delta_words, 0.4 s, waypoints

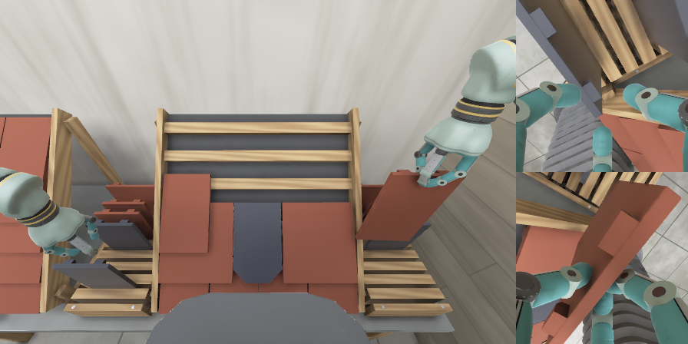R 397 305 306, 0 99 -10, 0 -10 -99, 5, tips 0 -17 146, 3 5 145, -7 5 144. L -482 501 242, 1 100 2, 1 -2 100, 41, tips 0 29 147, 25 -14 147, -25 -14 147. Base. Head 0 42. Camera 1541, 0 67 74, 100 0 0

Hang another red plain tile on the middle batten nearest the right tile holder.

R left 151 down 6 away 13 tipnear 6 open 21t500527484i472481471m528484475 L left 39 down 32 near 34 tipnear 1 close 1t500500500i500500500m499500500 B500500500 E500500
